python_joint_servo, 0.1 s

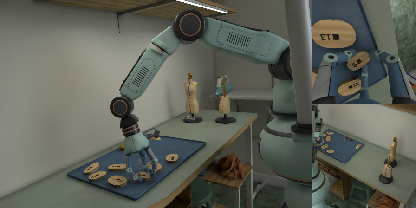R joints -37 56 80 6 54 -93, 381 350 24, -29 -3 -96, -56 82 14, 38, tips 0 -30 147, 18 11 145, -25 17 147. Torso joints 295. Base. Camera -129 949 419, 58 -79 -19, -81 -58 -9
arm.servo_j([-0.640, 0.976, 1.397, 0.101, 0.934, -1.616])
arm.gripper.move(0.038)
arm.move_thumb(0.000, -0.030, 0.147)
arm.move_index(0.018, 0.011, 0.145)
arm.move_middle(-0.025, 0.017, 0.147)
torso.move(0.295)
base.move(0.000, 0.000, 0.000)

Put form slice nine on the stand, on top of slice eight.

arm.servo_j([-0.640, 0.969, 1.400, 0.103, 0.938, -1.618])
arm.gripper.move(0.023)
arm.move_thumb(0.000, -0.024, 0.145)
arm.move_index(0.017, 0.010, 0.145)
arm.move_middle(-0.021, 0.010, 0.145)
